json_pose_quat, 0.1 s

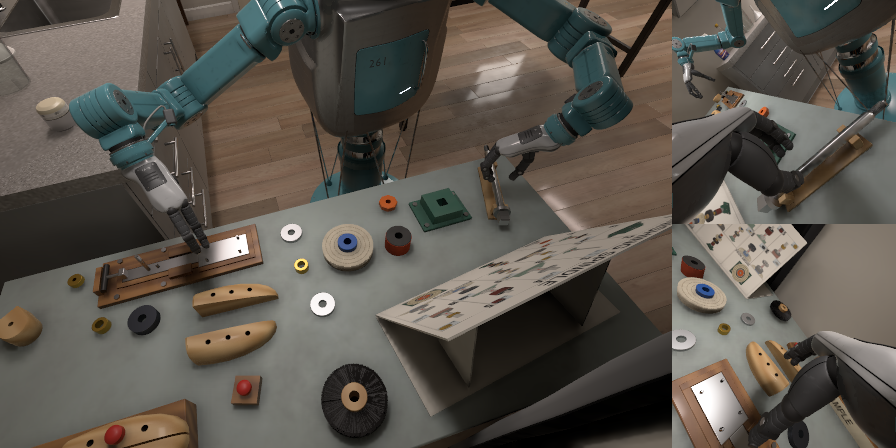R 380 -568 156, 0 0 -100, 98 19 0, 96, tips 15 -12 123, 21 106 124, 4 106 125. L 503 89 76, 0 -1 -100, 52 85 0, 32, tips 15 -23 124, 24 -70 125, 6 -70 125. Base. Camera 865 -467 661, -56 22 -80, 43 90 -5
{"right": {"position": [0.380, -0.568, 0.156], "rotation": [0.000, -0.637, -0.771, -0.003], "gripper": 0.096, "thumb": [0.015, -0.012, 0.123], "index": [0.021, 0.106, 0.124], "middle": [0.004, 0.106, 0.125]}, "left": {"position": [0.503, 0.089, 0.076], "rotation": [0.002, 0.272, 0.962, -0.003], "gripper": 0.032, "thumb": [0.015, -0.023, 0.124], "index": [0.024, -0.070, 0.125], "middle": [0.006, -0.070, 0.125]}, "base": [0.000, 0.000, 0.000]}

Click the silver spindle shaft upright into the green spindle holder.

{"left": {"position": [0.504, 0.090, 0.070], "rotation": [0.002, 0.271, 0.963, -0.002], "middle": [0.006, -0.071, 0.125]}}
